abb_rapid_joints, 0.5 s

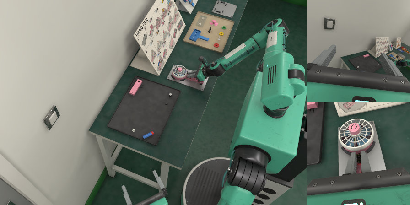R joints 3 80 -50 117 -9 -35 -89, 476 -451 36, 75 -1 -67, -1 -100 1, 11. L joints 3 37 52 129 -74 80 -15, 417 417 476, 73 -68 -7, -67 -73 13, 110. Torso joints 716. Base. Camera 251 718 1526, 20 -50 -84, -92 -38 1
T_ROB_R: MoveAbsJ [3.2,79.8,-49.7,116.8,-9.0,-35.1,-88.9], vmax, fine, tool0;
T_ROB_R: g_MoveTo 11.3;
T_ROB_L: MoveAbsJ [2.9,36.6,52.3,129.5,-73.7,80.2,-15.1], vmax, fine, tool0;
T_ROB_L: g_MoveTo 110.0;
Set_torso [715.7];
Set_base [0.0,0.0,0.0];

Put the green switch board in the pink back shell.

T_ROB_R: MoveAbsJ [3.1,79.6,-49.7,116.4,-9.5,-34.7,-88.9], vmax, fine, tool0;
T_ROB_R: g_MoveTo 5.3;
T_ROB_L: MoveAbsJ [3.0,36.7,52.2,129.5,-73.7,80.1,-15.1], vmax, fine, tool0;
Set_base [0.1,0.0,0.0];
